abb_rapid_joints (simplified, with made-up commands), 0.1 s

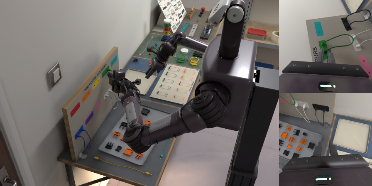R joints -10 47 18 105 -70 -28 61, 486 -390 183, 52 18 -84, 31 -95 -1, 24. L joints 53 12 -81 80 10 -24 -48, 626 -190 284, 73 -65 -21, 0 31 -95, 10. Torso joints 861. Base. Camera 23 1070 1276, 26 -74 -63, -94 -33 0
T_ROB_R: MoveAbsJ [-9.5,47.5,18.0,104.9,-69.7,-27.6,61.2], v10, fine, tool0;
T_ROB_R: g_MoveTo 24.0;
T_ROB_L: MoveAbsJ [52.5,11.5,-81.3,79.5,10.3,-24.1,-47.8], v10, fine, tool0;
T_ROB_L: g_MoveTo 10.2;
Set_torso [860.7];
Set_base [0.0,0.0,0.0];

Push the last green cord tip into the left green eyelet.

T_ROB_R: MoveAbsJ [-10.5,48.2,18.6,103.5,-70.0,-26.2,58.7], v150, fine, tool0;
T_ROB_L: MoveAbsJ [52.5,11.7,-81.3,79.7,10.2,-24.0,-47.8], v10, fine, tool0;
T_ROB_L: g_MoveTo 0.0;
Set_base [0.1,0.0,0.0];
